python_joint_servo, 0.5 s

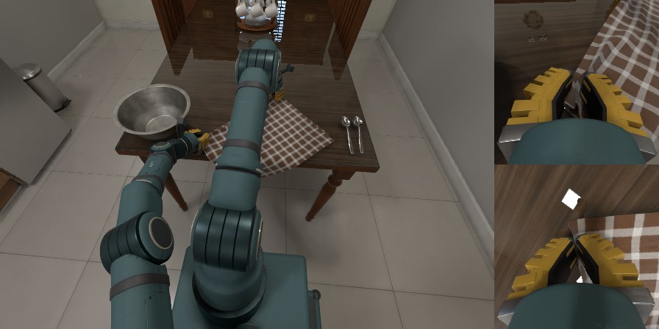R joints 96 49 -1 52 -11 47 -132, -45 -874 782, -20 -19 -96, -69 73 0, 0. L joints -61 104 10 35 -115 -35 -107, 237 -606 784, -38 -82 -42, -91 42 0, 11. Torso joints 20. Head -85 56. Camera 16 -71 1405, 5 -56 -83, -100 -9 0
right.servo_j([1.668, 0.856, -0.014, 0.911, -0.190, 0.820, -2.306])
right.gripper.move(0.000)
left.servo_j([-1.070, 1.819, 0.183, 0.618, -2.006, -0.615, -1.862])
left.gripper.move(0.011)
torso.move(0.020)
head.move(-1.485, 0.978)

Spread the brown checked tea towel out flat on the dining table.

left.servo_j([-1.073, 1.825, 0.178, 0.604, -2.009, -0.619, -1.852])
left.gripper.move(0.021)
head.move(-1.482, 0.976)
